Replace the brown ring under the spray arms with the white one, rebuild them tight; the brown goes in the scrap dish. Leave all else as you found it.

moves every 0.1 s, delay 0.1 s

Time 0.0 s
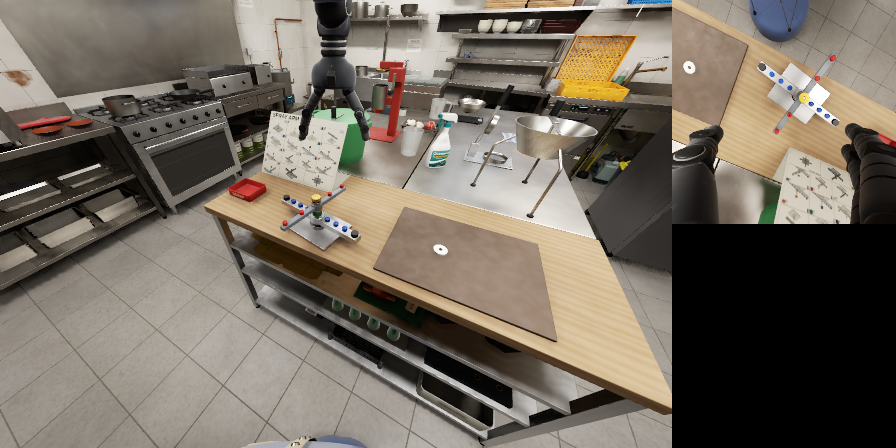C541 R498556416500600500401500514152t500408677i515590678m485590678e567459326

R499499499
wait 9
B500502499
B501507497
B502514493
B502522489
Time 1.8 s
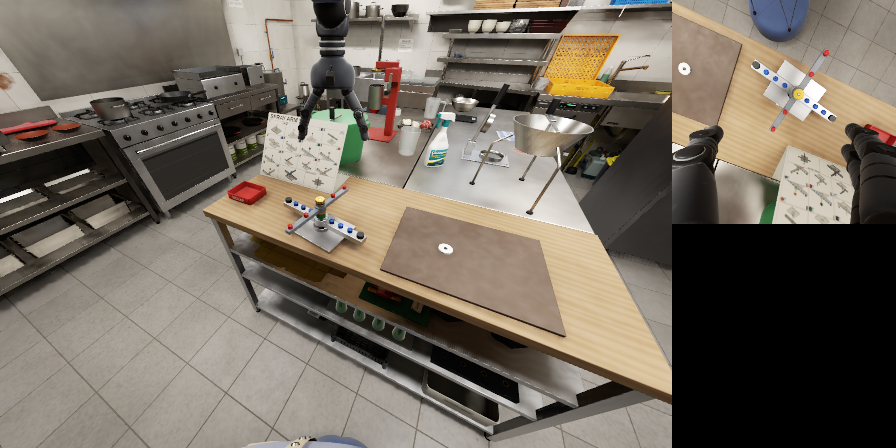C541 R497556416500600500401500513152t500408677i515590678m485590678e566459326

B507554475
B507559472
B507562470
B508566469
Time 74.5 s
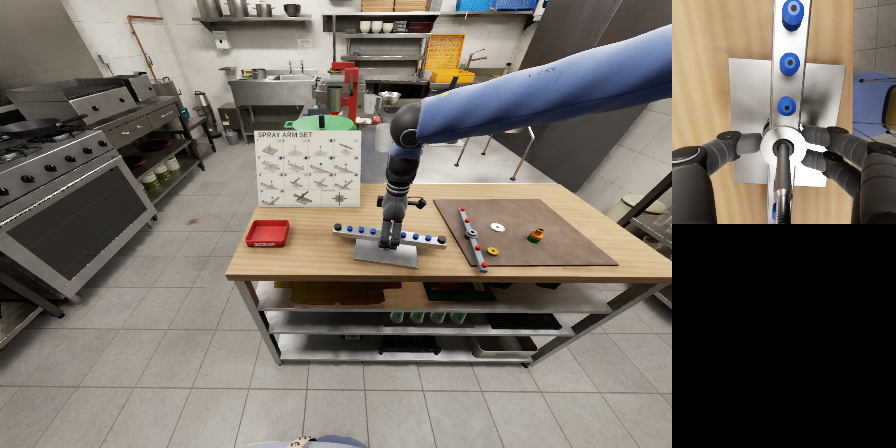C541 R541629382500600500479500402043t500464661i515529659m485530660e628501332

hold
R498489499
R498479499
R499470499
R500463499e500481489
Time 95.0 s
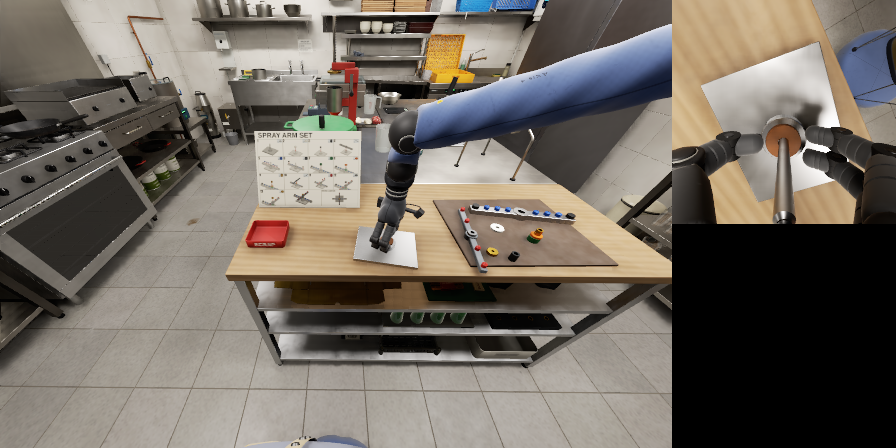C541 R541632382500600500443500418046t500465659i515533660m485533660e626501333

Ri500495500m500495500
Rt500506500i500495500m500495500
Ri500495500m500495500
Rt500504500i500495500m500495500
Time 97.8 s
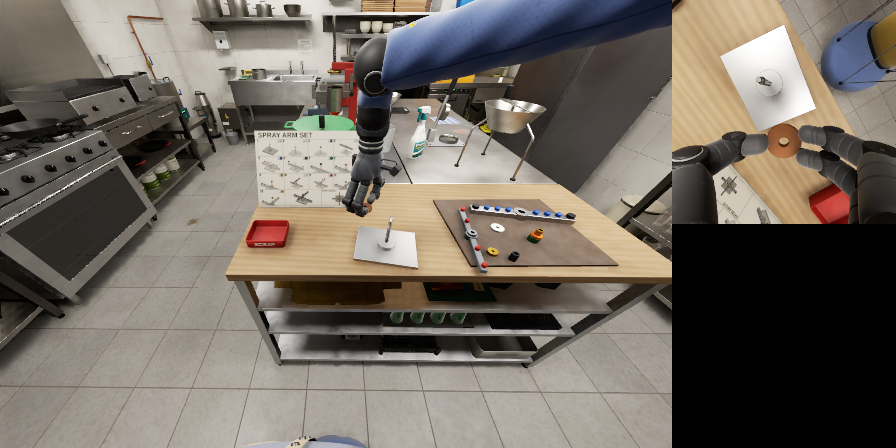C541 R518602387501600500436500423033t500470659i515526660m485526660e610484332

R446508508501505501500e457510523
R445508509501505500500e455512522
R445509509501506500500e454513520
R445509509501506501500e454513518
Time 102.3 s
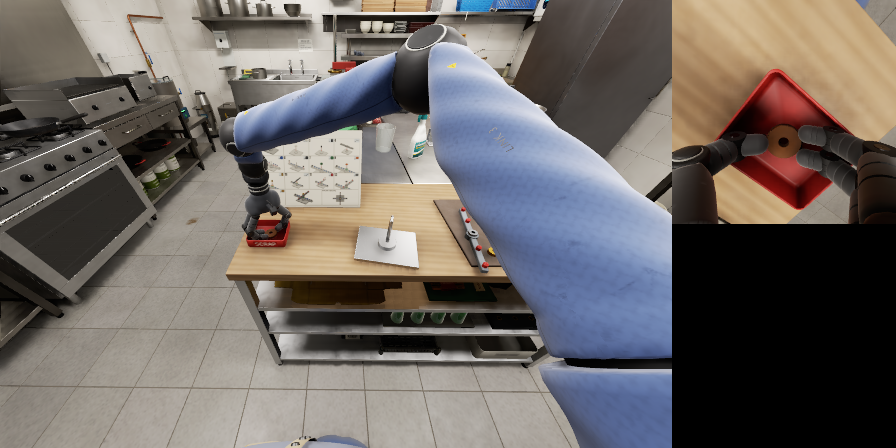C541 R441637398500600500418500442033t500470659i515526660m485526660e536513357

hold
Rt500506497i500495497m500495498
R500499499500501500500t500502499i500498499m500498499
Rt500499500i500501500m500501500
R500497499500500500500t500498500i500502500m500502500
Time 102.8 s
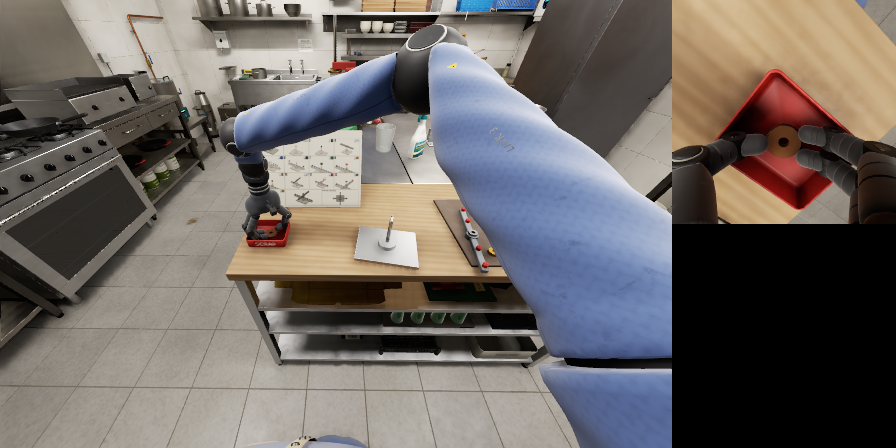C541 R441637398500600500418500443033t500470659i515526660m485526660e536514357

R500490499
R500482499t500499500i500502500
R500470499t500501500
R501460499e502477492
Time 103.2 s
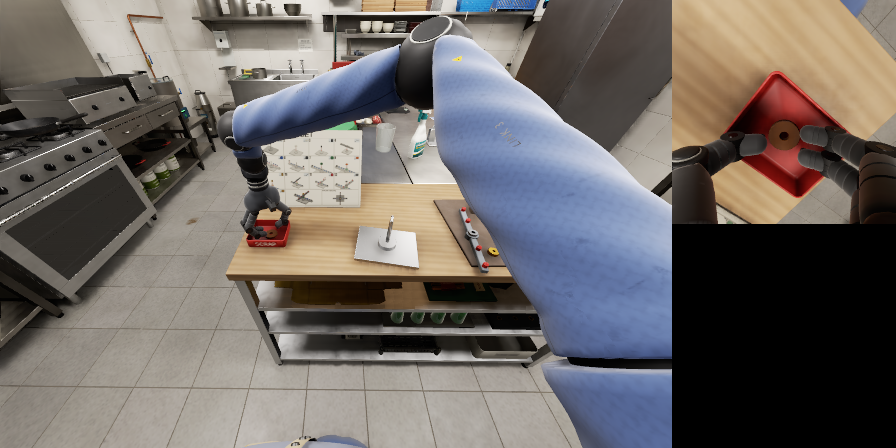C541 R441632398500600500418500443037t500469659i515528660m485528660e537511357

R509457499e508473491
R518462499t500501500
R532471501500501500500
R543479501499503500500
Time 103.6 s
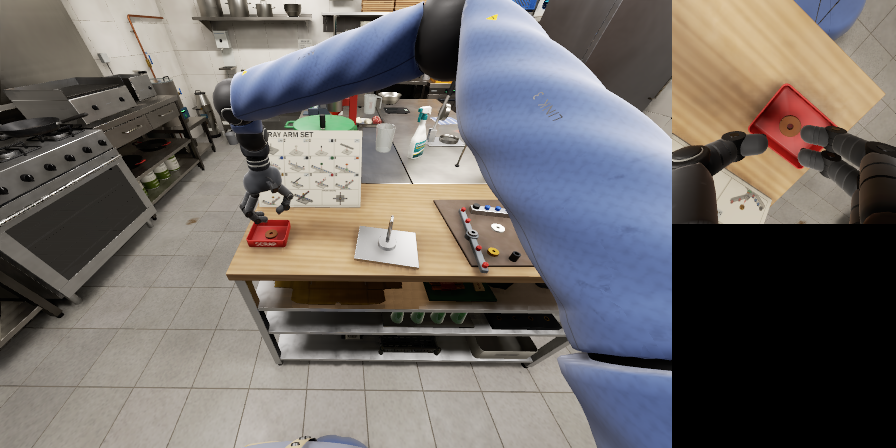C541 R445617398500600501418500443036t500470659i515528660m485528660e542500353

R550486501499503500500
R552488501500503500500e546490496
R552489500500503499500e545490494
R552489500499503499500e544493493
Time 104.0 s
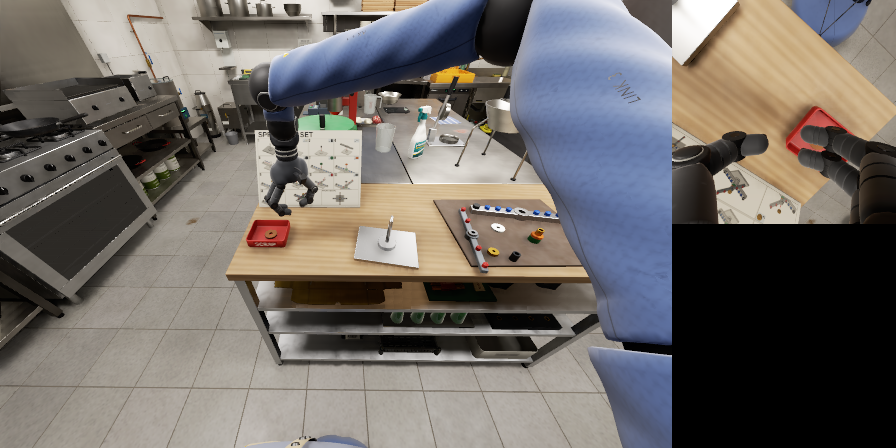C541 R468610398499600501415500447035t500470659i515528660m485528660e561495351

R551490501499503499500e544495492
R552490501500503499500e543492489
R552490501500503499500e536480482
R552489501499503499500e535480480
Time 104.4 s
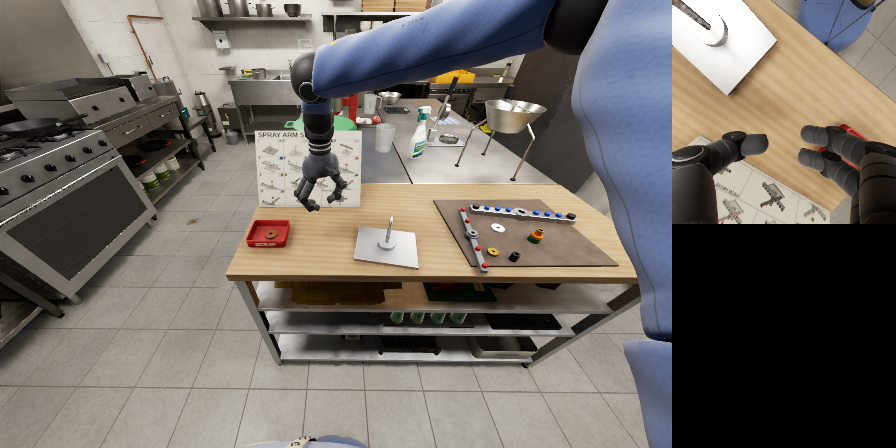C541 R488607399500600501413500450035t500470659i515528660m485528660e581492347

R552488500499503500500e537487482
R551490500500503500500
R552491502500503499500
R553493501499503499500
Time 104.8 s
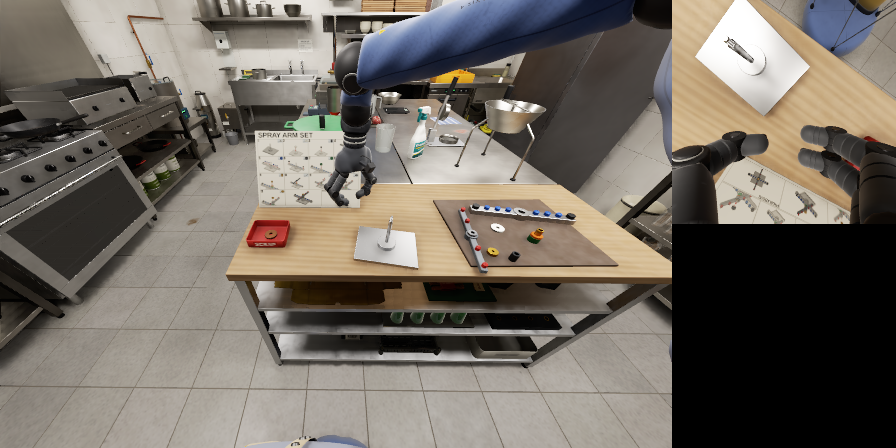C541 R511602399499600501411500454035t500470659i515528660m485528660e598485338

R552495501500503499500e536500483
R553496501500503499500e535499481
R552497500500502499500e533501482
R552499501500502499500e533504483
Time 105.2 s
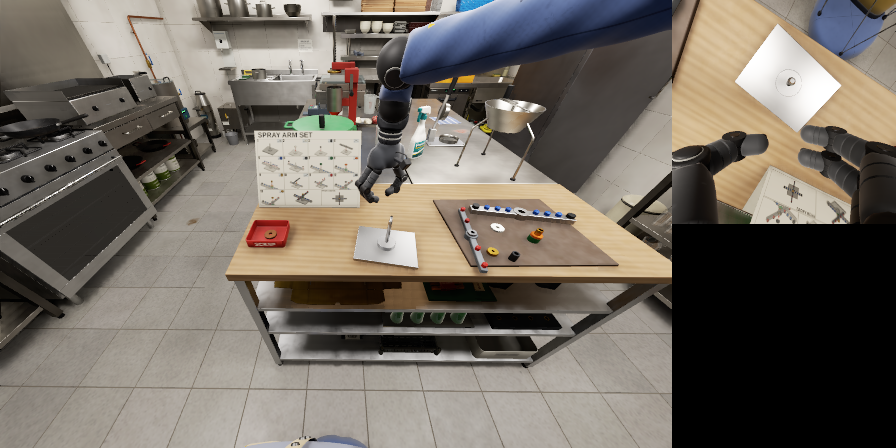C541 R534601400500600500409500458035t500470659i515528660m485528660e614484330

R552500501500503499500e532505482
R552500501500503500500e530506482
R552502501500503500500e530507482
R551505501500503499500e528509484
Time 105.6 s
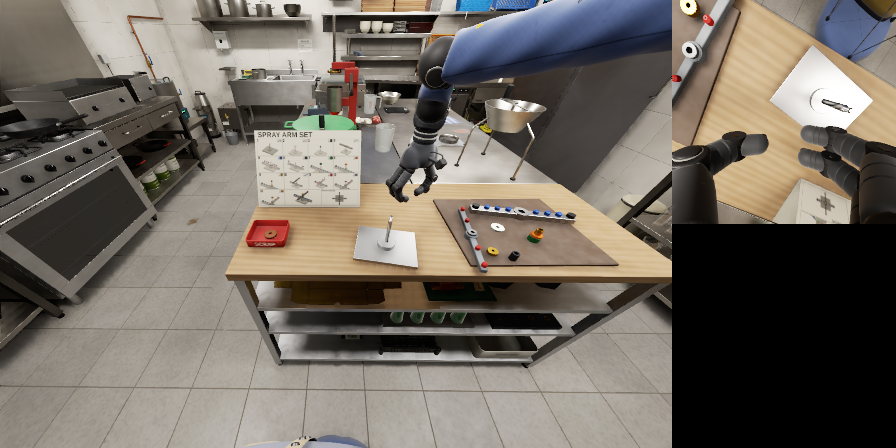C541 R558601400500600500408500461035t500470659i515528660m485528660e629485321

R551507501500503499500e526510485
R551508501500503499500e525511485
R552508500500503499500e525511485
R551508500500503499500e523511485
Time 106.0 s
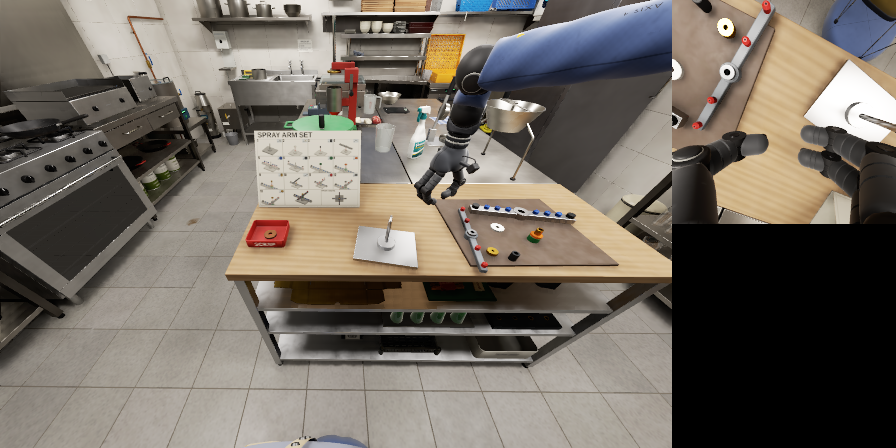C541 R583605401499600500406499466035t500470659i515528660m485528660e641489313

R552508501500503499500e525517486
R552509501500503499500
R552509501500503499500
R552509501500503499500
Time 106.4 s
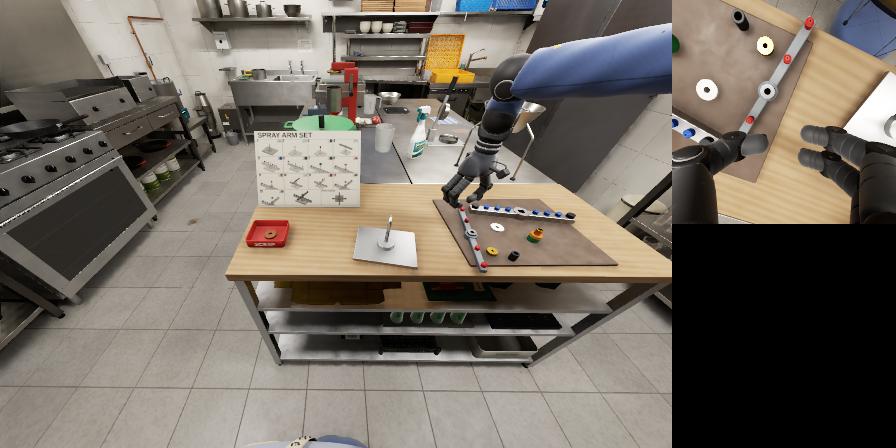C541 R606609401499600500405499470035t500470659i515528660m485528660e651495306

R551508501501503499500e516512488
R551508501501503499500e514510488
R550507501501503499500e512510491
R548508501500503499500e511511493
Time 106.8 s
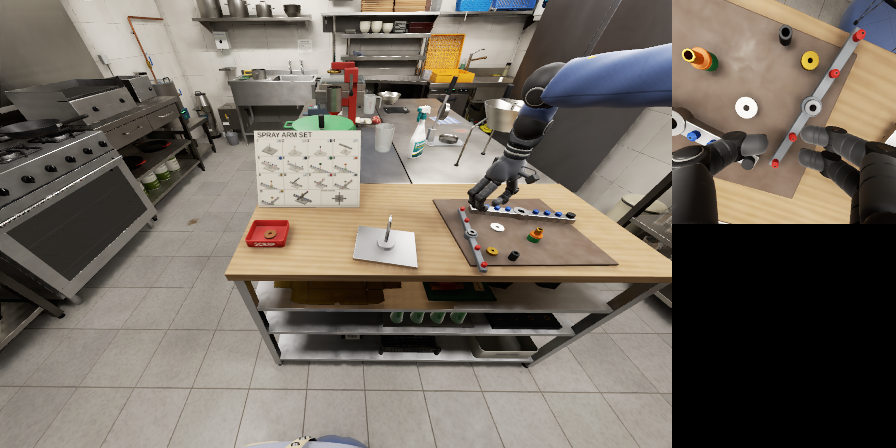C541 R629613401499600500403499474035t500470659i515528660m485528660e659499300

R540510500e509512496
R530512500500502499500e507513499
R517512500e504510501
R507512500
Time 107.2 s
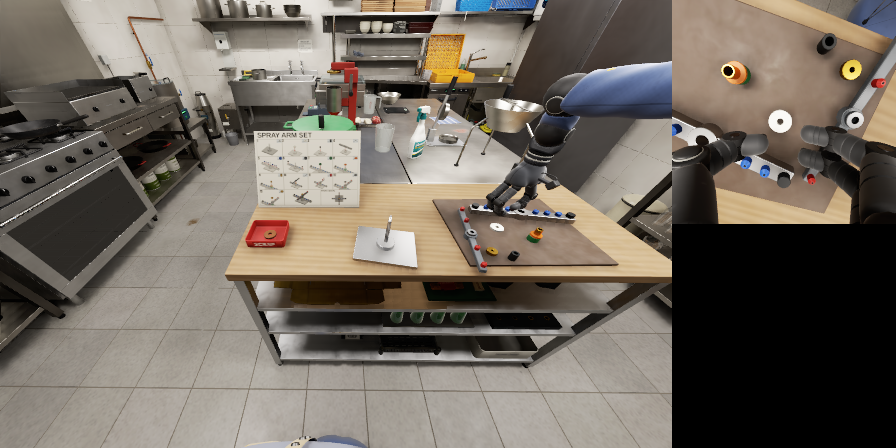C541 R644618402499600499403499477035t500470659i515528660m485528660e663504297

R501507499
hold
hold
hold
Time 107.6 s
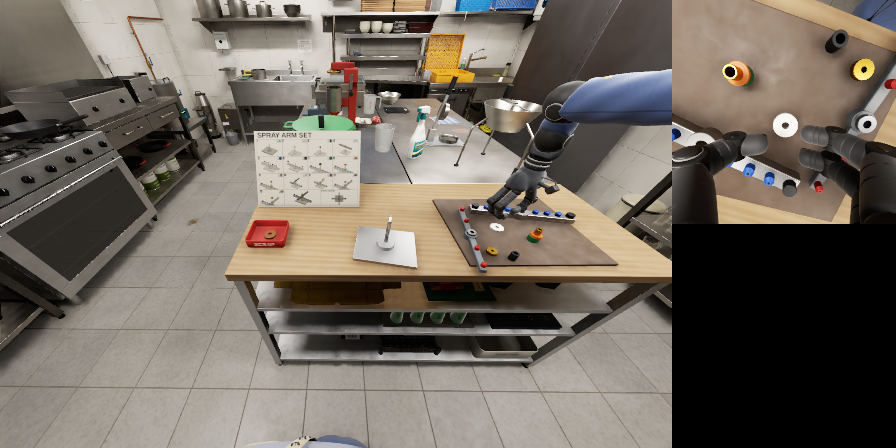C541 R646622402500600499403500478035t500470659i515528660m485528660e663506297

hold
R498499499
R497498499
hold
hold
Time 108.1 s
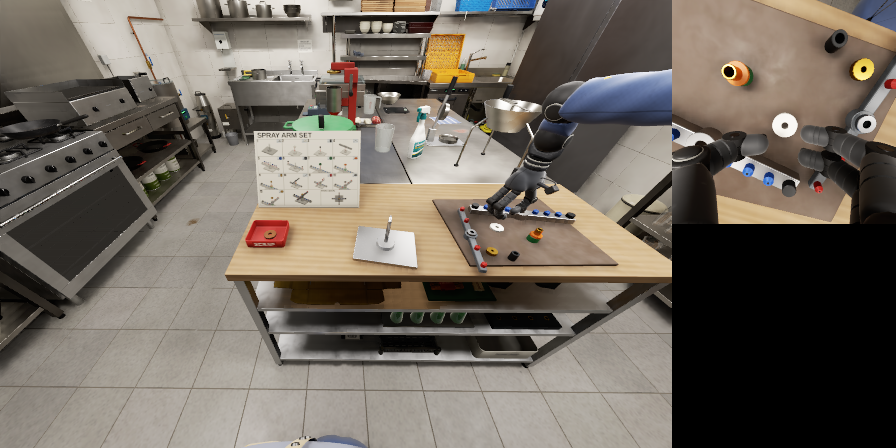C541 R646622402500600500403500478035t500470659i515528660m485528660e663506297

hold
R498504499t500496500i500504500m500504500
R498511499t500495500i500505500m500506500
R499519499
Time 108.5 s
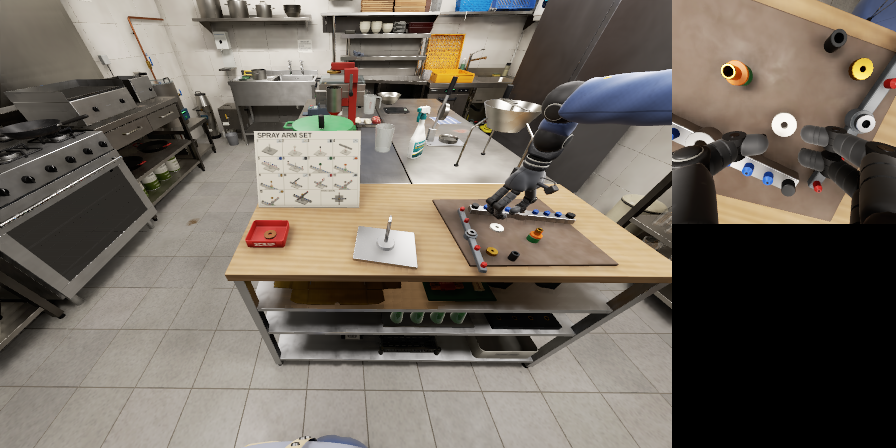C541 R646623402500600500403500478037t500470659i515529660m485529660e663506298

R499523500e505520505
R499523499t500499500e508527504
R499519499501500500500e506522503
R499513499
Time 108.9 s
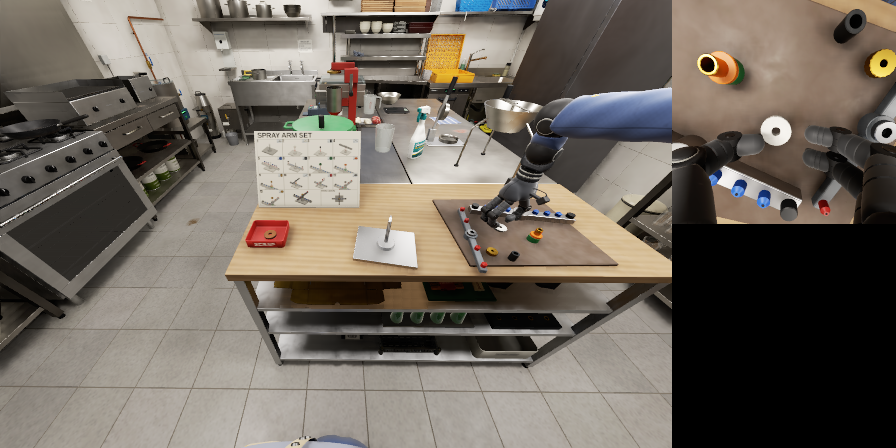C541 R646632402500600499403500478045t500466659i515533660m485534660e665513299

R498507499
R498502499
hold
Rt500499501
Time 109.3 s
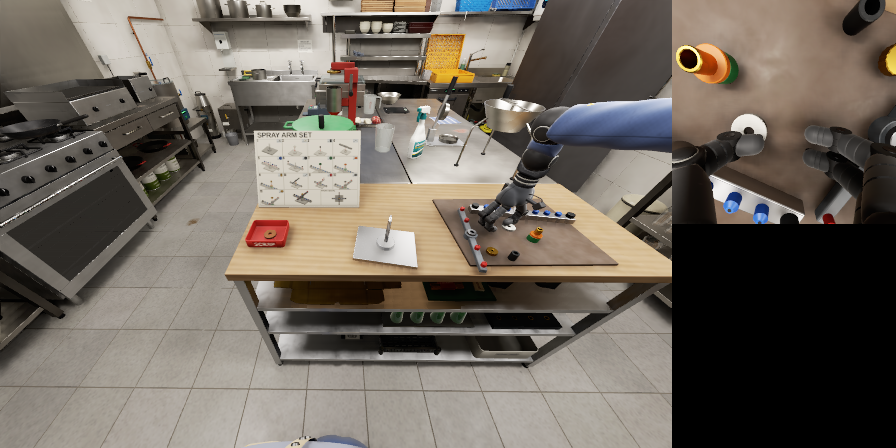C541 R645636402501600500403501478045t500466658i515533660m485534660e666516300

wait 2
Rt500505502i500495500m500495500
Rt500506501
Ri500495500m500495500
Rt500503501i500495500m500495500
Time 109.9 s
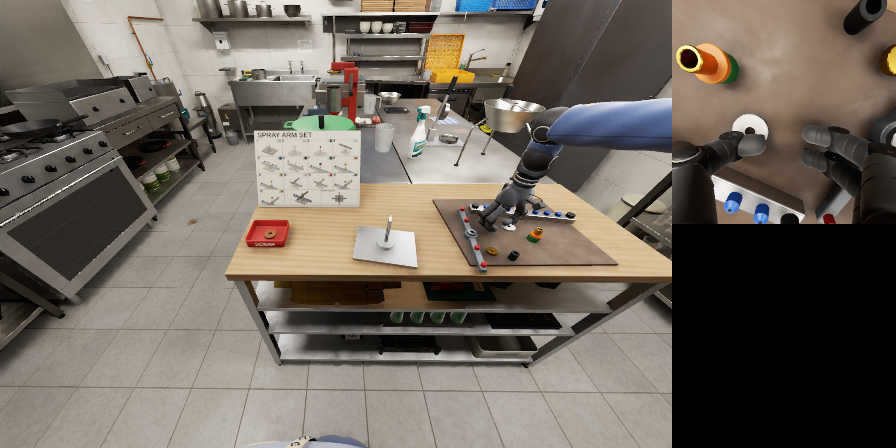C541 R646636402501600501403501478041t500468658i515531660m485531660e666516300

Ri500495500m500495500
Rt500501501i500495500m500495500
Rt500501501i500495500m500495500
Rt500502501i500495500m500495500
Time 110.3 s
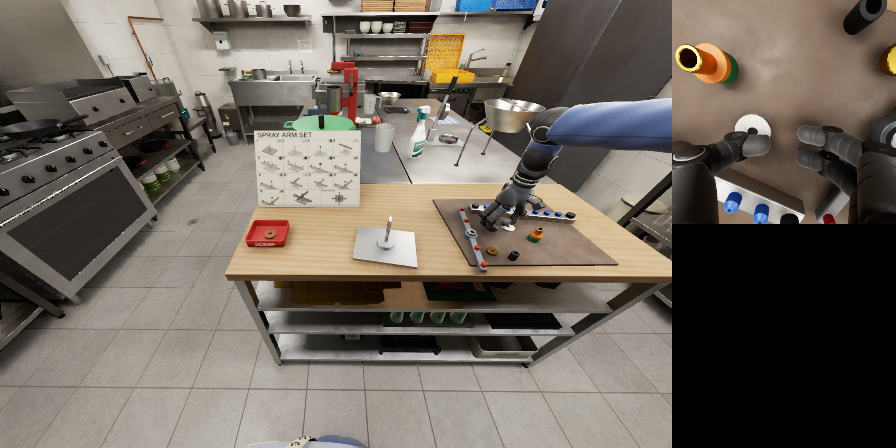C541 R646636402501600500403501478029t500473657i515524660m485525660e666516300

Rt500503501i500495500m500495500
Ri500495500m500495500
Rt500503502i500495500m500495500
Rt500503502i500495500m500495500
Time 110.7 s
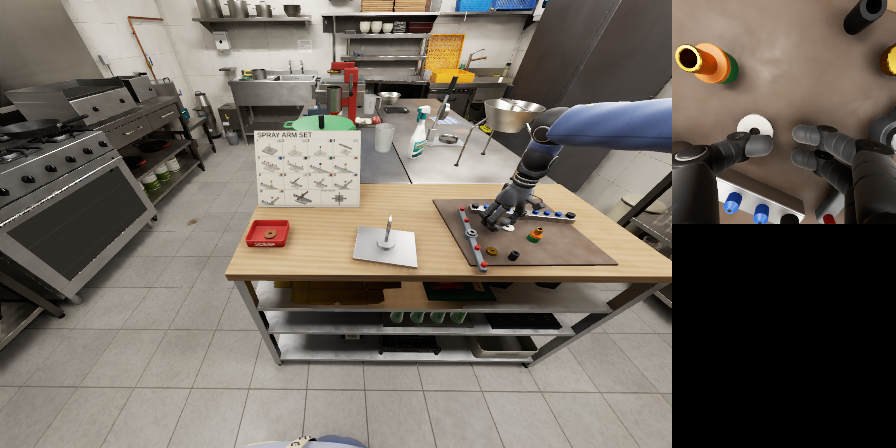C541 R646636402501600500403501478020t500476657i515518660m485519660e666516300

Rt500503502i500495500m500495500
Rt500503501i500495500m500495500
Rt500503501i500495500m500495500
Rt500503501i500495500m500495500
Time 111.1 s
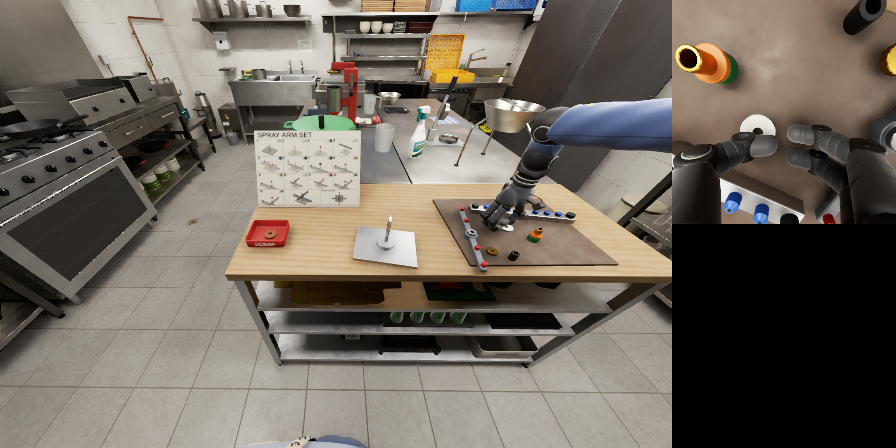C541 R646636402501600500403501478009t500481657i515512660m485513660e666516300

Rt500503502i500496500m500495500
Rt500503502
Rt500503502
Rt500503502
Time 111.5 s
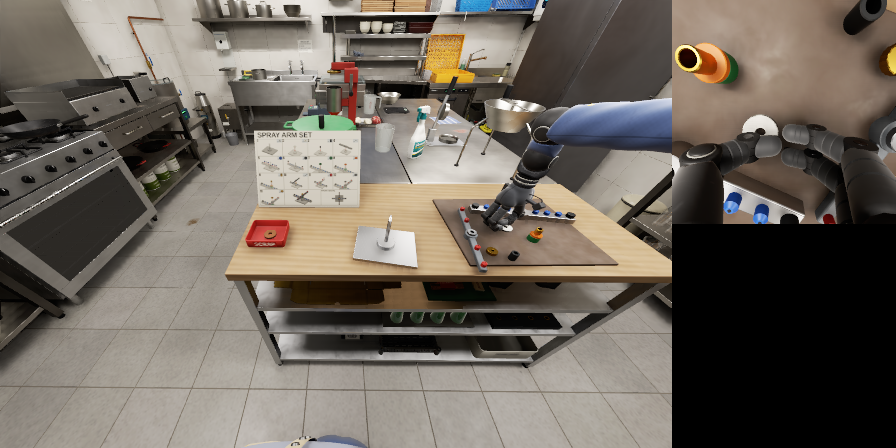C541 R646636402501600500403501478000t500486657i515507660m485507660e666516300

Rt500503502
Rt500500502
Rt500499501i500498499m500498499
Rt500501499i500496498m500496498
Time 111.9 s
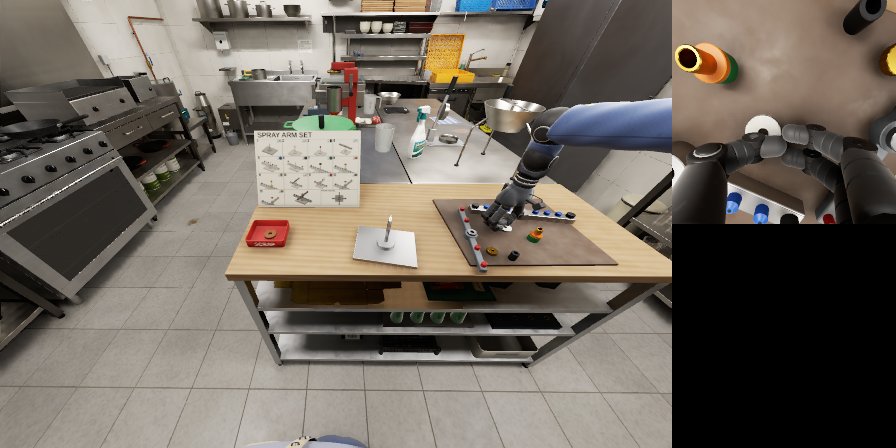C541 R646636402500600500403501478000t500491657i515507660m485507660e666516300

Rt500504498i500494497m500495497
R499498499t500503498i500496497
R499493499t500496500i500505499m500505499
R499485499t500486502i500516501m500516501
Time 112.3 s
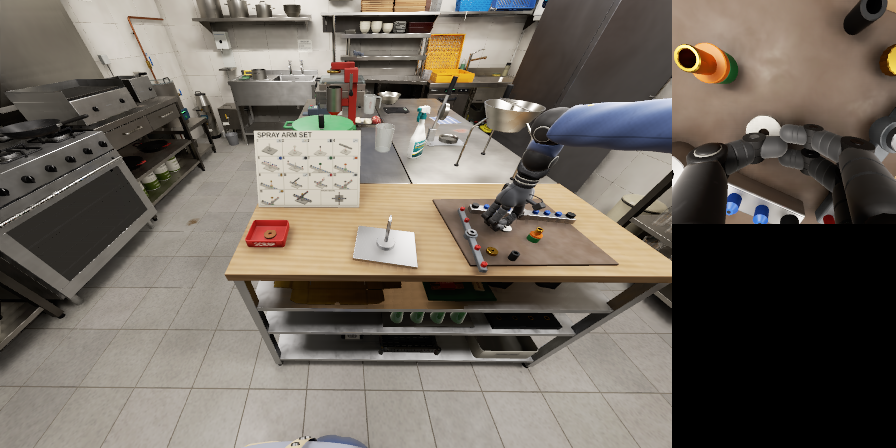C541 R646636402500600500403500478000t500492656i515504659m485504659e666516299

R501477499t500481504i500520501m500520501
R505473498500502500500t500485503i500517501m500517501
R510475498500507500500
R513479499499511500500t500497500
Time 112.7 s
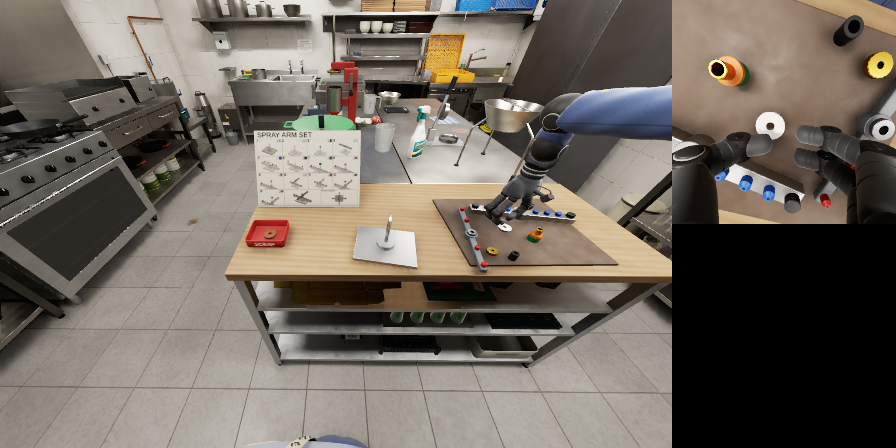C541 R647627402500600501402500480028t500474659i515524660m485524660e666513297

R512485499499510500500t500499499e499497500
R508491499500506500500e499497501
R503494499500503499500e499500502
Re499503503
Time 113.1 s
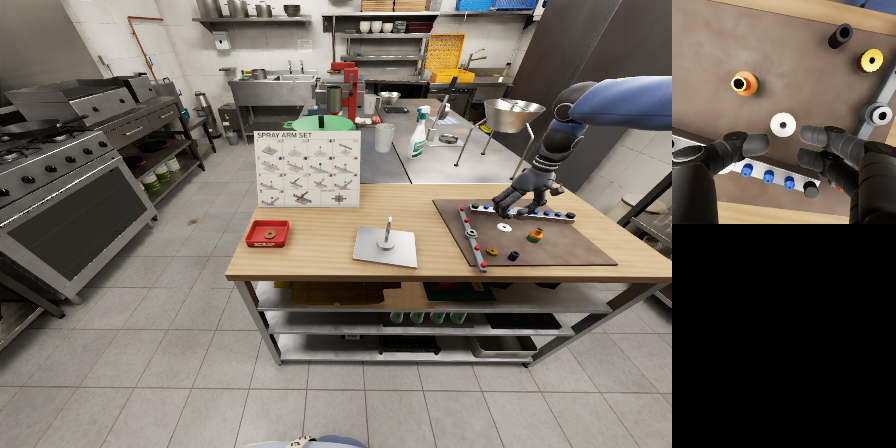C541 R652623401500600500400500492032t500472658i515526660m485526660e667511295

hold
R499498500500500500500
R499500499t500494500i500506500m500506500
R499505499t500493500i500507500m500507500
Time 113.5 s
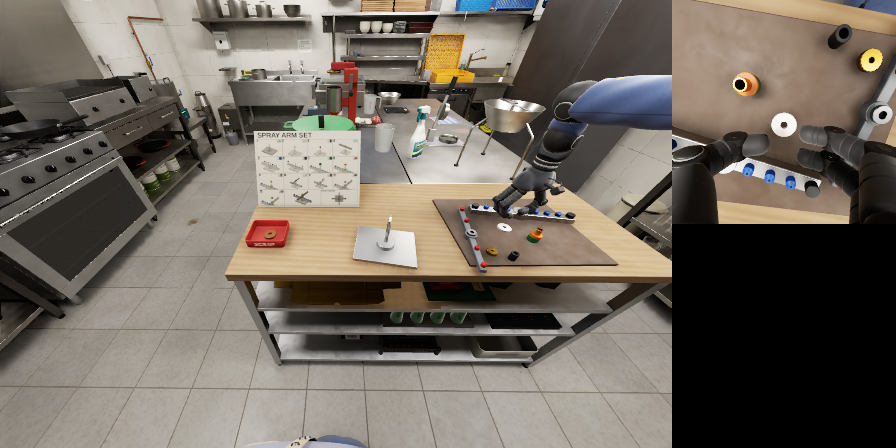C541 R652622401500600500400500493032t500472658i515527660m485527660e667511296

R499512498
R499520499
R499524499e501512505
R499522499
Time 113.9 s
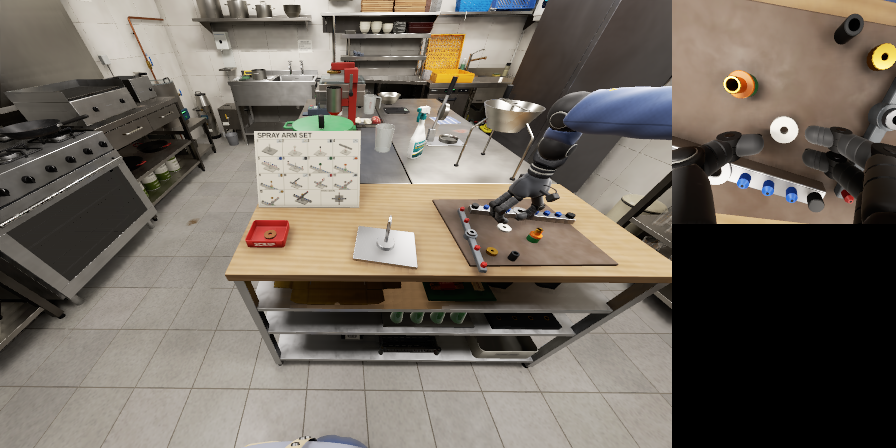C541 R652629401500600500400500493046t500465658i515533660m485533660e667514296

R498517499
R498512498
R499506499
hold
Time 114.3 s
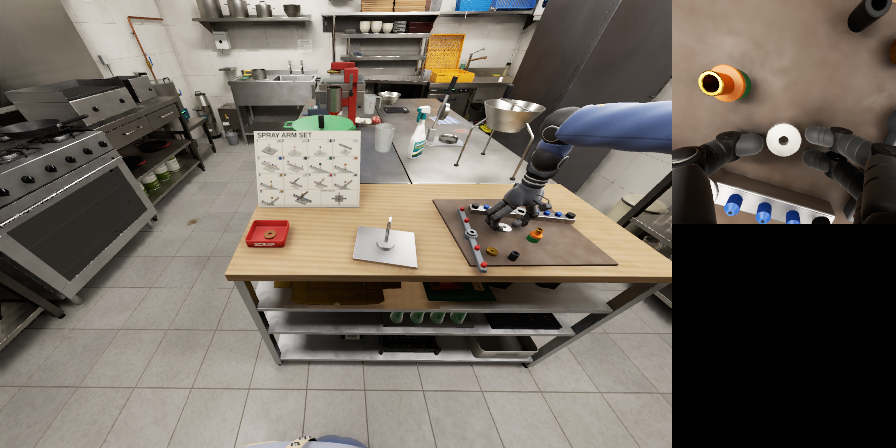C541 R652637401500600500400500493046t500465658i515533660m485533660e668517298

R499499499
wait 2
Rt500504500i500495500m500495500
R499499499500501500500
Rm500495500
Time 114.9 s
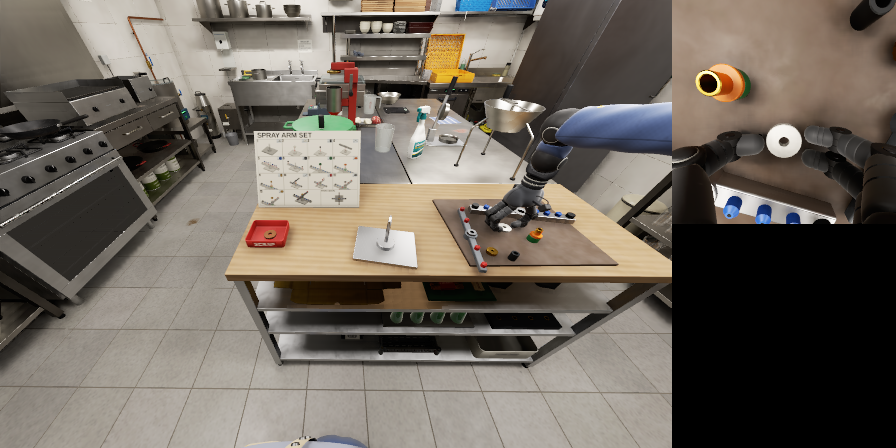C541 R652637401500600500400500493044t500466658i515532660m485532660e668518298

R499498499500500500500t500505500i500495500m500495500
Ri500495500m500495500
Rt500504500m500495500
Rt500500499i500499500m500499500
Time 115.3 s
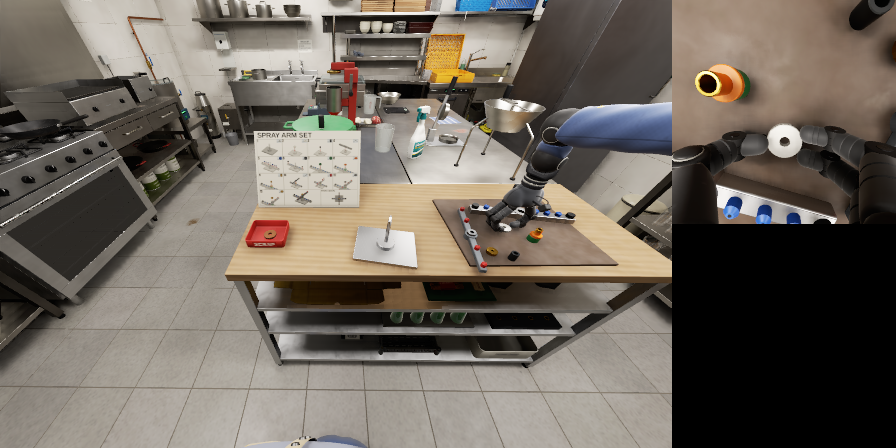C541 R652637401500600500400500493034t500470659i515527660m485526660e668518298

Rt500503498i500497498m500497498
Rt500506497i500495497m500495497
hold
Rt500508498i500493498m500493498
hold
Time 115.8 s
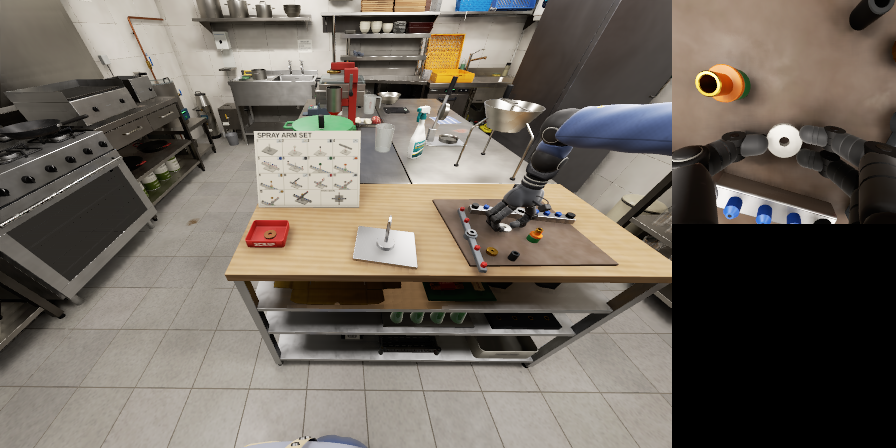C541 R652637401500600500400500493034t500470658i515527660m485526660e668518298

R499497499t500508497
R499491499m500493497
R499482499
R498468499
R496458499e495482497
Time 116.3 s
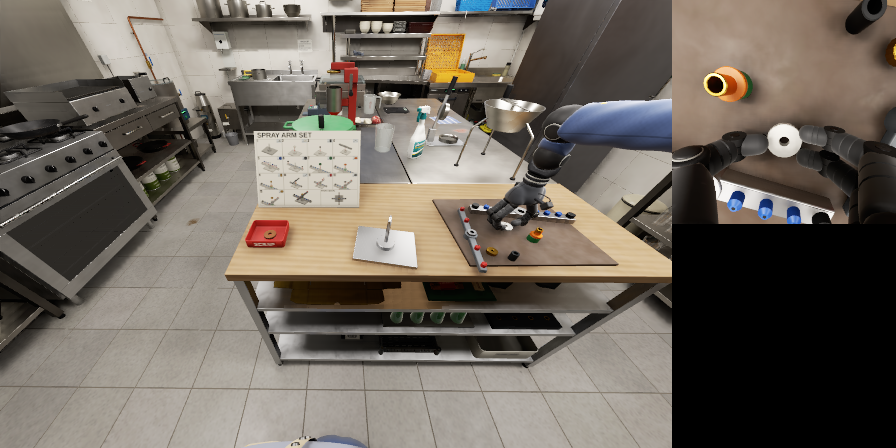C541 R652634401500600500400500493033t500471659i515526660m485526660e668517297

R489457498e494480497
R481461496500499500500e494483499
R474472495499495500500
R469482494499492500500
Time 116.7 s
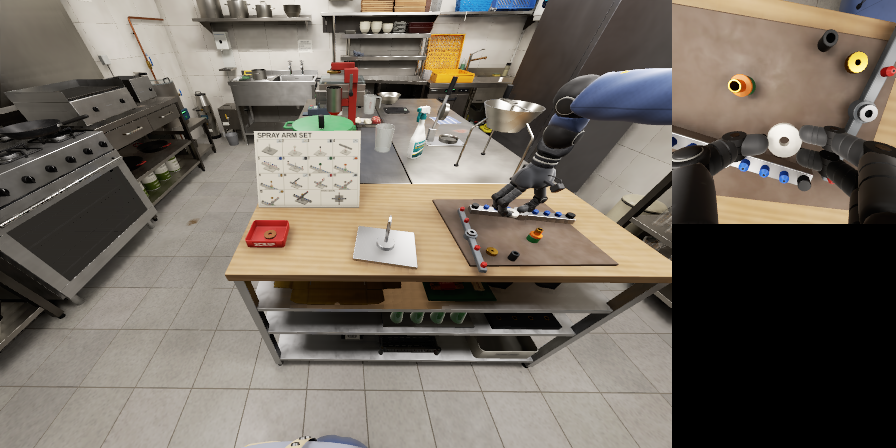C541 R648617400500600501400500493033t500471659i515526660m485526660e667508294

R461488492499490500500
R455490491500490500500e493493506
R449490490500490500500e491491507
R447490489500489500500e489491510
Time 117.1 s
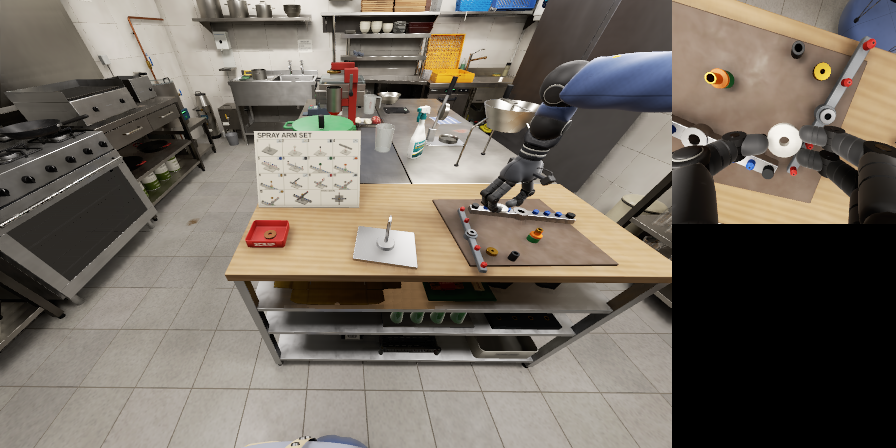C541 R632612398500600500402500479033t500471659i515526660m485526660e664504295

R446490489499489501500e488492511
R446491489499490501500e487493513
R446491490500490501500e486492513
R447491490500489501500
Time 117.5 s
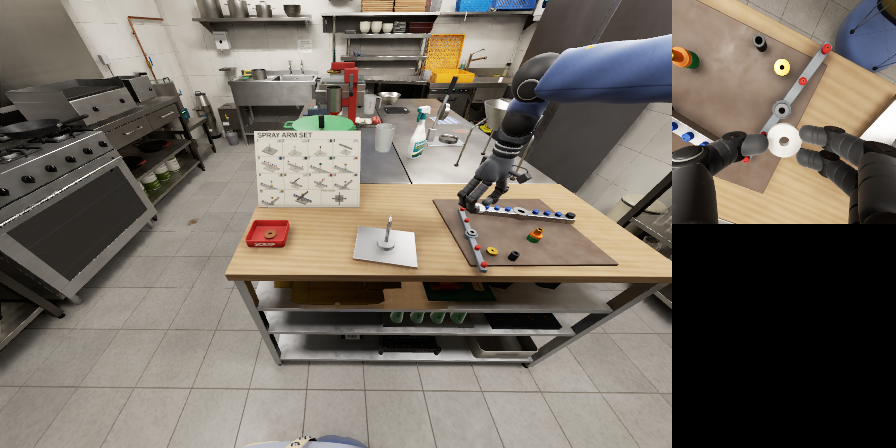C541 R613608394500600500406500466033t500471659i515526660m485526660e659499299

R447490489500489501500
R447491489499489500500
R449491490499489500500e480491517
R450492491500489501500e479490516
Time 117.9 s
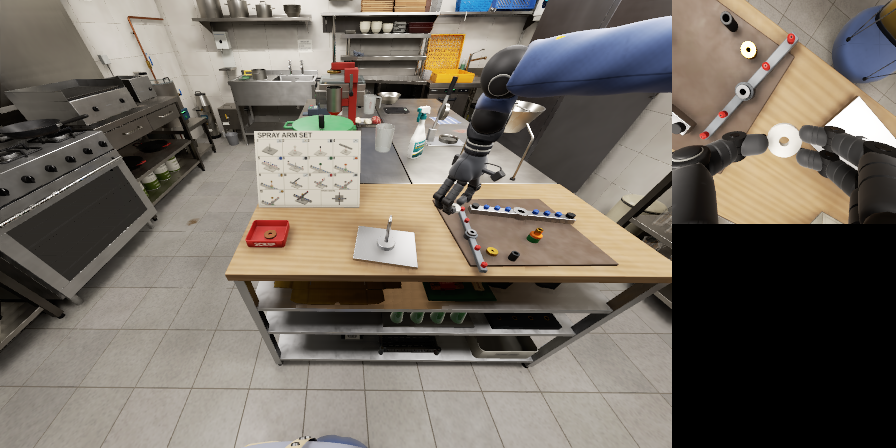C541 R587604390501600500414501449033t500471659i515526660m485526660e651495306

R452492490500490501500e481492514
R453493490500490501500e480494516
R451496490500490501500e478495518
R449498490499491501500e475496520
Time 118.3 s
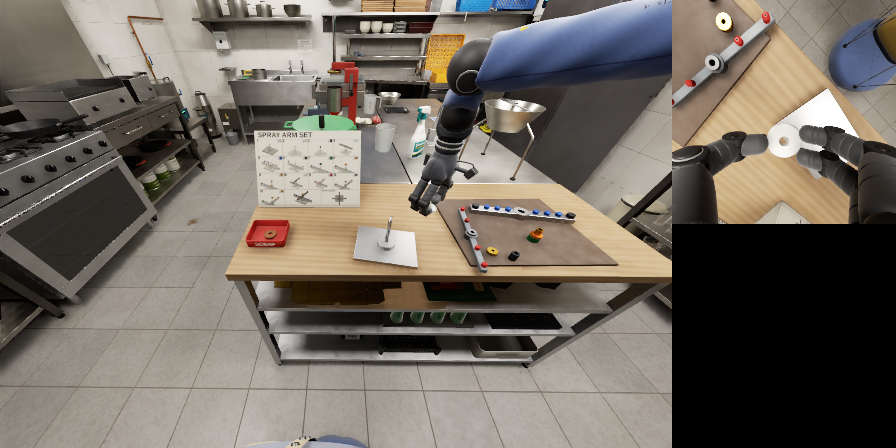C541 R566602387501600501423501436033t500471659i515526660m485526660e642490313

R451499490499492501500e475497519
R457498492500492501500
R468498493500494500500
R478499495500496500500
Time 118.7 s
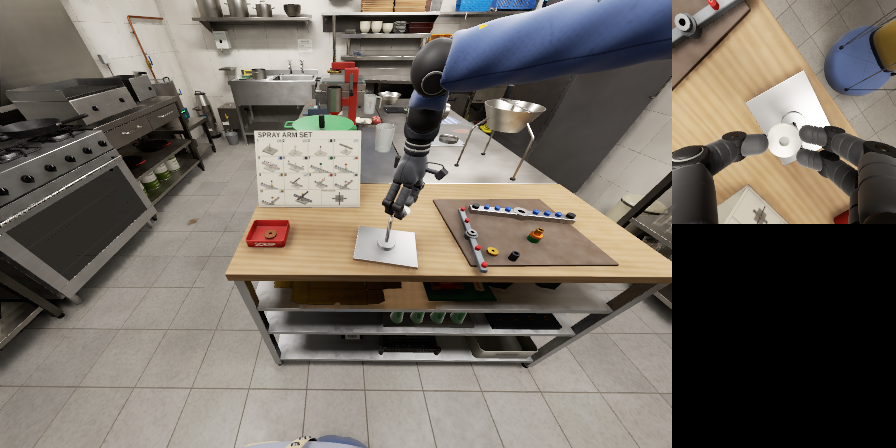C541 R546602383500600500432500427033t500471659i515526660m485526660e631487320

R489499497500498501500
hold
hold
hold
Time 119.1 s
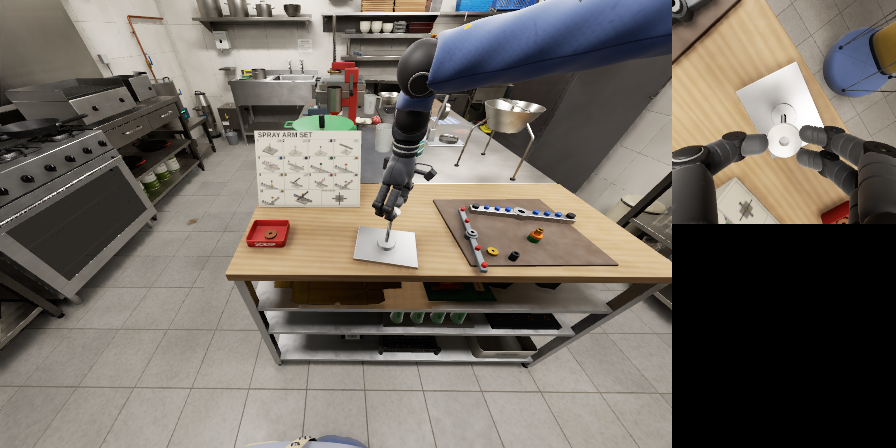C541 R541602382500600500434500424033t500471659i515526660m485526660e628487323

hold
R498504500
R498508500
R499511500
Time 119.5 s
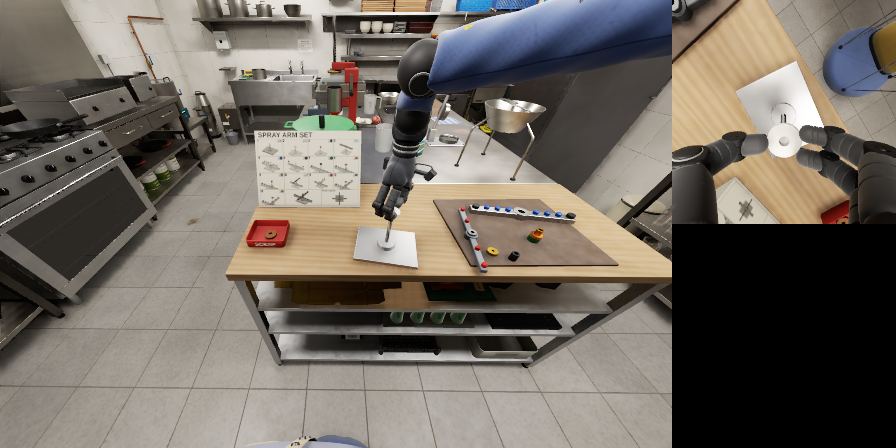C541 R541602382500600500434500424033t500471659i515526660m485526660e628487323

R499512500
R499514499
R499517499e500509506
R499522499
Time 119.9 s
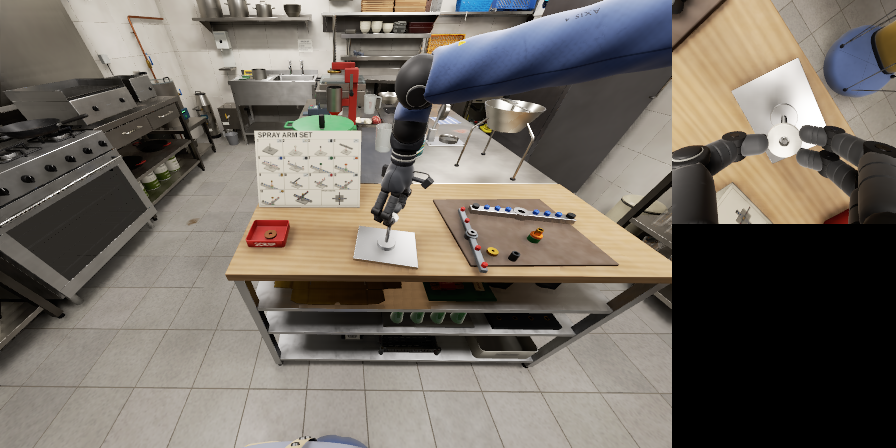C541 R540608382500600500434500424033t500471659i515526660m485526660e628491325

R498526499
R499528499
R499529499
R499527499e500517509
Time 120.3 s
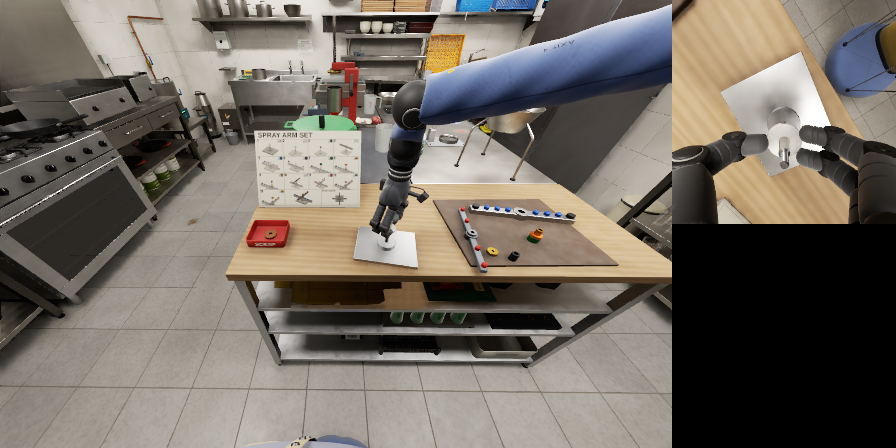C541 R540620382500600500434500424033t500471659i515526660m485526660e628497329

R499525499e499515508
R499518499
R499511499
R499504499
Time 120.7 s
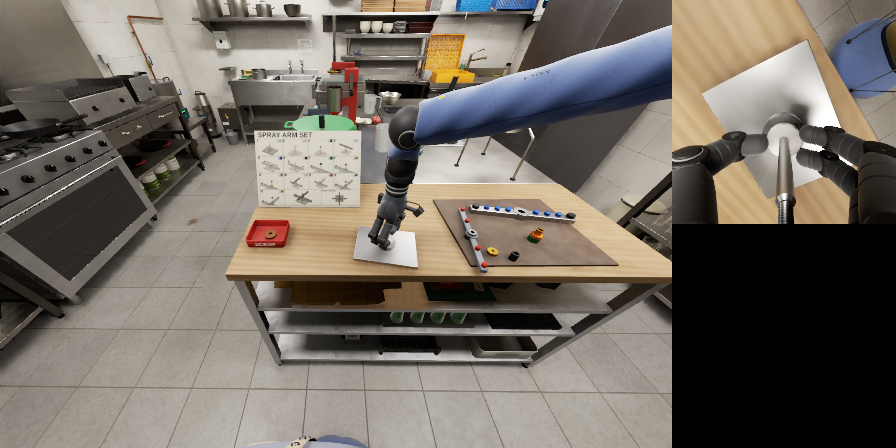C541 R540631382500600500434500424033t500470659i515526660m485526660e627502333

R499500499
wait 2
Rt500504499i500496499m500497499
Rt500499500i500499500m500499500
Rt500498500i500502500m500502500
R499498499t500497500i500503500m500503500
R499491499t500496500i500505500m500505500
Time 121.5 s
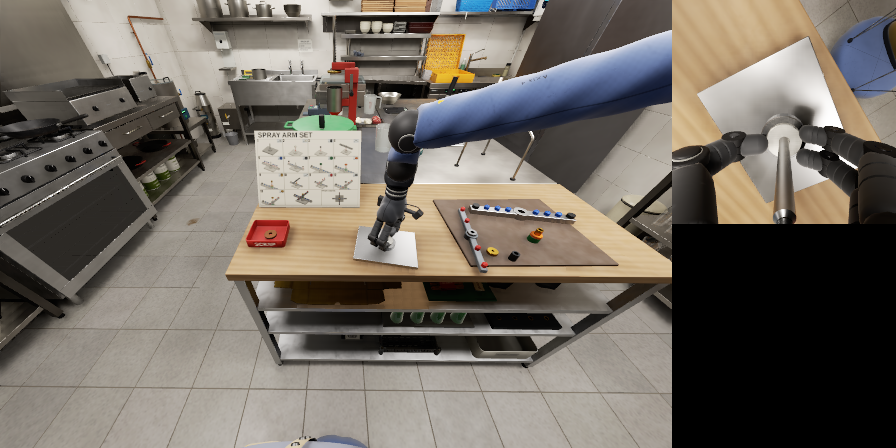C541 R540632382500600500434500424034t500470659i515527661m485526661e627503333

R499481499t500495500i500506500m500507500
R499468499t500497500m500505500
R499458499e500477488
R499452499e499474486
